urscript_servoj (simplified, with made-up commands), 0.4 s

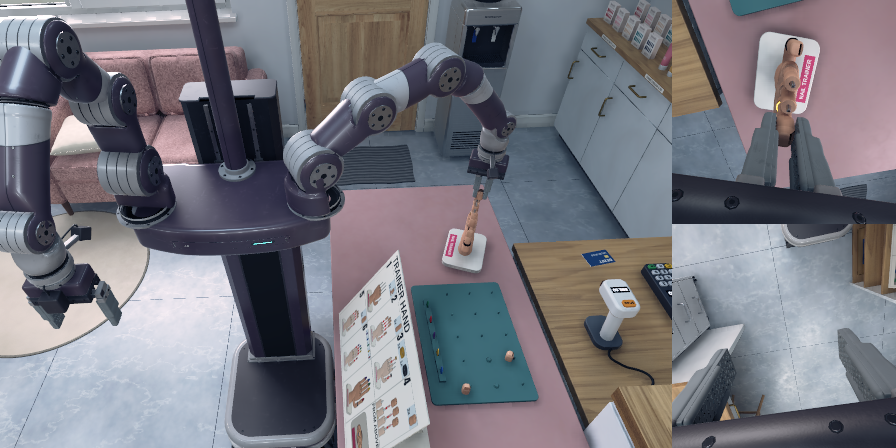R joints 9 -3 25 118 0 40 -9, 341 -230 409, 0 0 -100, 0 100 0, 94. L joints 112 53 10 76 1 42 44, -121 642 254, 1 -1 -100, -40 -92 0, 16. Torso joints 901. Base. Camera 834 220 1105, -71 1 -70, 4 100 -3
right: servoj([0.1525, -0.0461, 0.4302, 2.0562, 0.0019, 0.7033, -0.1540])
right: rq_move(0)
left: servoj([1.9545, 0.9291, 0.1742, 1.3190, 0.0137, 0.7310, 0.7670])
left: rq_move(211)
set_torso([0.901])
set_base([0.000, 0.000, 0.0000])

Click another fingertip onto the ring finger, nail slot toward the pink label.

right: servoj([0.1521, -0.0464, 0.4304, 2.0566, 0.0007, 0.7025, -0.1526])
left: servoj([1.9809, 0.9524, 0.1628, 1.2846, 0.0044, 0.7453, 0.7742])
left: rq_move(255)
set_base([0.000, 0.000, 0.0001])
